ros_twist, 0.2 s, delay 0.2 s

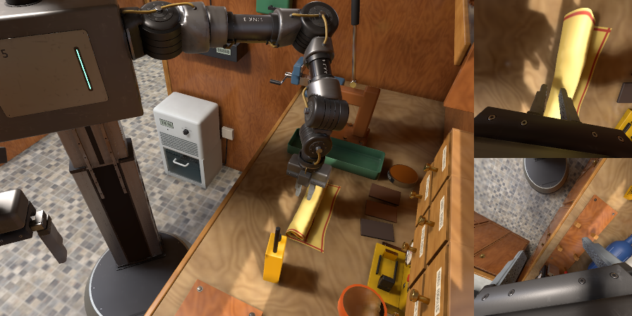R 525 -38 370, 0 0 -100, 0 100 0, 110. L 310 571 60, 0 0 -100, 73 68 0, 24. Camera 844 186 785, -70 23 -68, 32 95 -1

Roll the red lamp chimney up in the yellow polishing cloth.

right_twist: {linear: {x: 0.000, y: 0.000, z: 0.000}, angular: {x: 0.00, y: 0.00, z: 0.00}}
right_gripper: {position: 0.110}
left_twist: {linear: {x: -0.002, y: 0.001, z: 0.000}, angular: {x: 0.00, y: 0.00, z: 0.00}}
left_gripper: {position: 0.024}
